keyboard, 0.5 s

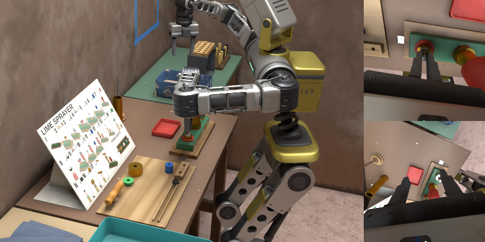R 30 729 1968, 0 100 0, 96 0 27, 64. L 57 920 1684, 0 100 0, 38 0 93, 11. Base. Camera 1021, 2 47 88, 100 -4 0

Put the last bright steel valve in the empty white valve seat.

L> f7 z10
